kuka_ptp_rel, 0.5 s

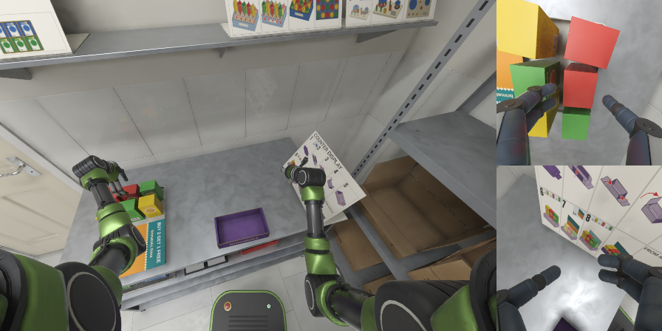R joints 0 5 110 17 -69 116, 615 -232 1038, 41 -31 -86, -60 -80 0, 48, tips 0 -33 130, 12 32 131, -12 33 131. L joints 39 32 70 16 -65 156, 596 606 1001, 0 0 -100, 96 29 0, 69, tips 0 43 145, 12 -42 147, -12 -42 146. Torso joints 747. Base. Head 0 50. Camera 111 2 1748, 64 0 -77, 0 -100 0

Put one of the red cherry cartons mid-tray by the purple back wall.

L: PTP_REL {A1 -0.13, A2 0.15, A3 -0.16, A4 0.04, A5 -0.22, A6 -0.21}
L: GRIP(69.1)
